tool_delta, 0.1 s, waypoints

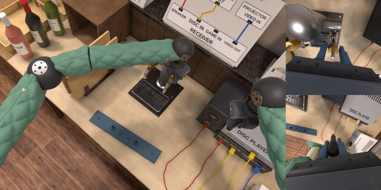R 343 681 251, 0 100 0, 99 0 -11, 26. L 188 876 540, 0 100 0, 68 0 -74, 38. Base. Camera 1073, 6 89 45, 100 -6 0

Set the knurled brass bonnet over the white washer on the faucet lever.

R500500500500500500474 L499500499500500444500 B500499500
